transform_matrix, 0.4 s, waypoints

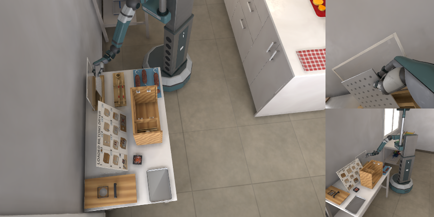R 32 810 936, -58 76 -29, 79 62 4, 0, tips 15 40 123, 21 52 125, 1 52 124. Base. Camera -902 1224 2426, 24 -31 -92, -77 -63 1
matrix: -0.208 0.787 -0.581 0.032 0.208 0.616 0.760 0.810 0.956 0.038 -0.292 0.936; gripper: 0.000; thumb: 0.015 0.040 0.123; index: 0.021 0.052 0.125; middle: 0.001 0.052 0.124
base: 0.000 0.000 0.000

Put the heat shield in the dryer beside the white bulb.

matrix: -0.208 0.790 -0.577 0.032 0.206 0.612 0.764 0.810 0.956 0.040 -0.290 0.986; thumb: 0.020 0.078 0.101; index: 0.018 0.025 0.109; middle: 0.005 0.039 0.116
